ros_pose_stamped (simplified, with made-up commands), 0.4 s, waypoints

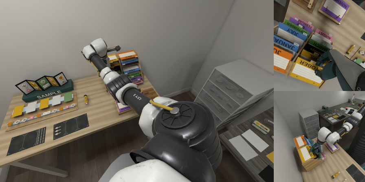R 641 -540 216, 66 -59 -47, -35 32 -88, 12, tips 15 33 124, 24 60 125, 7 61 125, -10 40 66, -21 39 60. Base. Head -55 48. Camera 39 -70 710, 39 -55 -74, -82 -58 0
pose: {position: {x: 0.6405, y: -0.5398, z: 0.2156}, orientation: {x: -0.348, y: 0.783, z: -0.470, w: 0.211}}
gripper: {position: 0.0121}
thumb: {thumb_x: 0.0149, thumb_y: 0.0334, thumb_z: 0.1242}
index: {index_x: 0.0238, index_y: 0.0604, index_z: 0.1251}
middle: {middle_x: 0.0066, middle_y: 0.0606, middle_z: 0.1254}
ring: {ring_x: -0.0098, ring_y: 0.0405, ring_z: 0.0661}
little: {little_x: -0.0215, little_y: 0.0387, little_z: 0.0598}
base: {forward: 0.0000, left: 0.0000, turn_left: 0.000}
head: {pan: -0.956, tilt: 0.836}

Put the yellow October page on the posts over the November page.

pose: {position: {x: 0.6473, y: -0.5437, z: 0.2159}, orientation: {x: -0.348, y: 0.783, z: -0.471, w: 0.211}}
gripper: {position: 0.0124}
thumb: {thumb_x: 0.0148, thumb_y: 0.0332, thumb_z: 0.1242}
index: {index_x: 0.0238, index_y: 0.0605, index_z: 0.1250}
ring: {ring_x: -0.0099, ring_y: 0.0408, ring_z: 0.0659}
little: {little_x: -0.0213, little_y: 0.0386, little_z: 0.0599}
base: {forward: 0.0001, left: 0.0001, turn_left: 0.000}
